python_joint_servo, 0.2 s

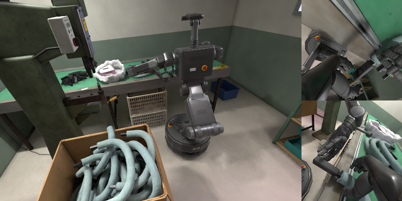R joints 95 14 -101 88 108 -46 -22, 427 103 792, -14 -1 -99, 1 100 -1, 58, tips 15 10 124, 21 83 125, 4 83 125, -12 84 122, -28 90 109. L joints 39 73 -60 120 120 -50 101, 320 139 788, -11 -99 4, 4 4 100, 58, tips 15 -11 125, 21 -84 126, 4 -84 126, -12 -84 122, -27 -85 110. Torso joints 197. Base. Camera -1124 541 1494, 82 -10 -57, -17 -98 -7
right.servo_j([1.653, 0.241, -1.758, 1.543, 1.882, -0.800, -0.379])
right.gripper.move(0.058)
right.move_thumb(0.015, 0.010, 0.124)
right.move_index(0.021, 0.083, 0.125)
right.move_middle(0.004, 0.083, 0.125)
right.move_ring(-0.012, 0.084, 0.122)
right.move_little(-0.028, 0.090, 0.109)
left.servo_j([0.672, 1.274, -1.045, 2.086, 2.098, -0.864, 1.756])
left.gripper.move(0.058)
left.move_thumb(0.015, -0.011, 0.125)
left.move_index(0.021, -0.084, 0.126)
left.move_middle(0.004, -0.084, 0.126)
left.move_ring(-0.012, -0.084, 0.122)
left.move_little(-0.027, -0.085, 0.110)
torso.move(0.197)
base.move(0.000, 0.000, 0.000)

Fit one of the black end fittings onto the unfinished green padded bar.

right.servo_j([1.674, 0.244, -1.750, 1.552, 1.895, -0.812, -0.370])
right.gripper.move(0.059)
right.move_thumb(0.015, 0.009, 0.124)
right.move_little(-0.028, 0.087, 0.109)
left.servo_j([0.707, 1.237, -1.004, 2.089, 2.069, -0.915, 1.588])
left.gripper.move(0.060)
left.move_thumb(0.015, -0.010, 0.125)
left.move_ring(-0.012, -0.085, 0.121)
left.move_little(-0.027, -0.086, 0.109)
